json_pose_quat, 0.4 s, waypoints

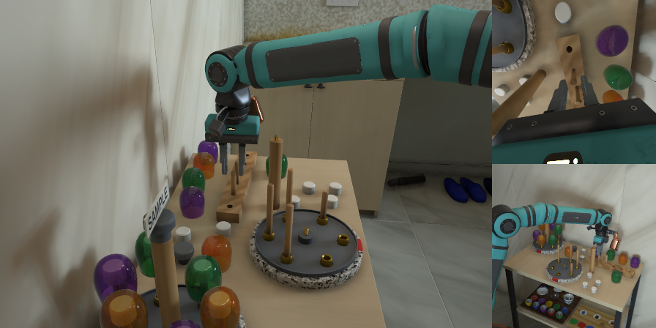R 684 -426 873, 0 0 -100, 100 -6 0, 26. Camera 620 372 1316, 4 -88 -47, -100 -4 0
{"arm": {"position": [0.684, -0.426, 0.873], "rotation": [0.001, 0.729, 0.685, 0.000], "gripper": 0.026}}

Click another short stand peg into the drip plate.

{"arm": {"position": [0.683, -0.425, 0.852], "rotation": [0.000, 0.729, 0.685, 0.000], "gripper": 0.000}}
